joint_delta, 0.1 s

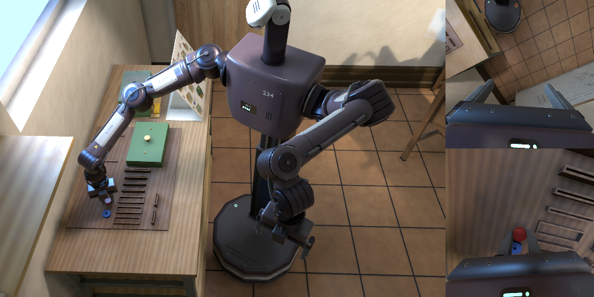R joints 62 44 -95 38 -58 6 37, 521 -480 901, 0 -1 -100, -76 65 -1, 27. L joints 145 24 -145 74 -84 53 118, 546 286 1403, 0 0 -100, 0 100 0, 110. Torso joints 939. Base. Camera 966 382 2266, -53 -34 -77, -53 85 -1

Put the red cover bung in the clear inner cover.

R510596518630480472504492 L502501501503500499502500
